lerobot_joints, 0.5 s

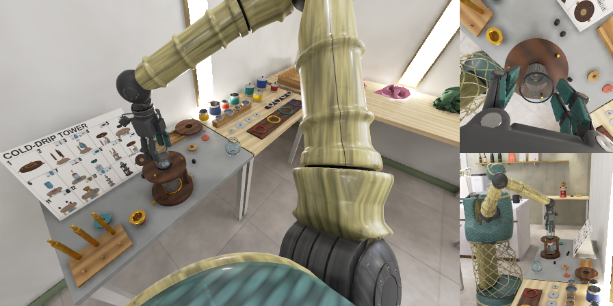R joints 141 34 39 117 -58 -61 19, 643 -163 242, 0 -1 -100, 60 -80 1, 69. Torso joints 576. Camera 114 -54 670, 56 -47 -68, -64 -77 0
{"j1.pos": 140.7, "j2.pos": 34.5, "j3.pos": 39.1, "j4.pos": 117.0, "j5.pos": -58.0, "j6.pos": -61.5, "j7.pos": 18.5, "grip.pos": 62, "t1.pos": 576.2}

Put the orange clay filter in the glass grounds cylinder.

{"j1.pos": 143.5, "j2.pos": 39.7, "j3.pos": 39.0, "j4.pos": 114.7, "j5.pos": -58.6, "j6.pos": -62.9, "j7.pos": 13.7, "grip.pos": 54, "t1.pos": 576.1}
